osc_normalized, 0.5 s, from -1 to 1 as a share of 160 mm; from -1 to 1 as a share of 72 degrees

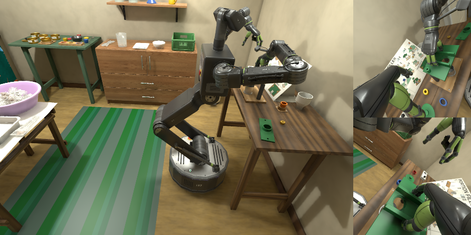R 335 100 985, -1 0 -100, 0 100 0, 65, tips 16 6 125, 24 86 125, 6 86 125, -10 43 56, -22 41 51. L 300 282 1101, 1 1 -100, -86 51 0, 96, tips 15 8 124, 23 -102 125, 6 -102 125, -10 -40 66, -21 -39 59. Base. Camera -180 -1146 1476, -2 80 -60, 100 5 3

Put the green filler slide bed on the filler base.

[0.002, -0.002, -0.197, -0.005, 0.010, 0.000, -0.05, 0.000, -0.055, 0.006, 0.006, 0.026, 0.001, -0.002, 0.026, 0.007, 0.000, 0.000, 0.000, 0.000, 0.000, 0.000, 0.000, 0.000, 0.000, 0.000, 0.000, 0.000, -0.99, 0.000, 0.000, 0.000, 0.000, 0.000, 0.000, 0.000, 0.000, 0.000, 0.000, 0.000, 0.000, 0.000, 0.000, 0.000, 0.000, 0.000, 0.000]
